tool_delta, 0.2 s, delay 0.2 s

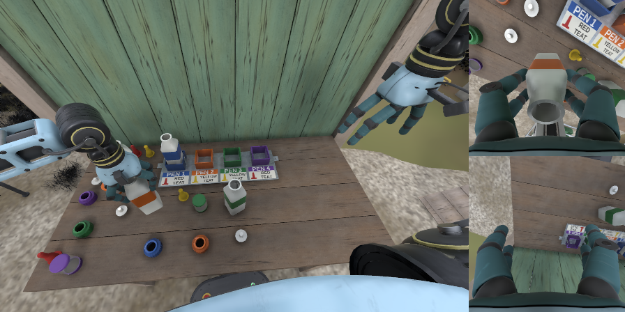R 312 275 291, 0 100 0, -97 0 -24, 112, tips 19 -66 131, 19 66 131, -19 66 131, -19 -66 131. L -264 435 228, 0 100 -1, 85 1 52, 49, tips 19 32 131, 19 -33 131, -19 -33 131, -19 33 131. Base. Camera 615, 0 79 61, 100 0 0

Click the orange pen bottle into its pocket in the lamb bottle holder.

R500499500500500500500 L550622481499501530485t500478494i500535488m500535487r500465488 B500500500
